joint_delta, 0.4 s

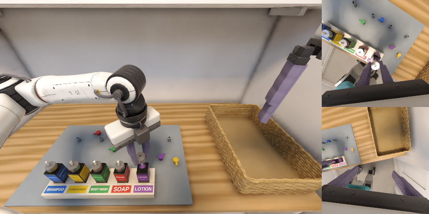R joints 141 36 -111 96 -49 97 -125, 405 -173 392, 0 0 -100, 0 -100 0, 128. L joints 87 47 -77 129 -85 100 140, 338 167 190, 0 0 -100, 85 -53 0, 30. Torso joints 398. Base. Head 20 37. Camera 152 30 561, 75 27 -60, 34 -94 0

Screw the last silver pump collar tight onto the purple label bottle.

L493501497499492494497491 B500500500
